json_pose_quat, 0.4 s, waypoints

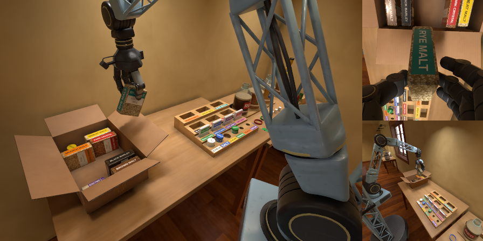R 681 -248 335, -4 -9 -99, 90 -43 0, 35, tips 0 -31 176, 30 38 178, 0 27 179, -30 38 178. Base. Camera 231 338 667, 32 -78 -54, -91 -40 5
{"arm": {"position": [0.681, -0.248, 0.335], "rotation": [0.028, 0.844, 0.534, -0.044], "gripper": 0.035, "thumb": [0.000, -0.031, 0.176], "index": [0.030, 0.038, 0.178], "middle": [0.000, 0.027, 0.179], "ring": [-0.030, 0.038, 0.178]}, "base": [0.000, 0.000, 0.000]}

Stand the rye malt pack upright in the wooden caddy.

{"arm": {"position": [0.621, -0.389, 0.302], "rotation": [0.046, 0.845, 0.528, -0.068], "gripper": 0.020, "thumb": [0.000, -0.021, 0.174], "middle": [0.000, 0.013, 0.175]}}
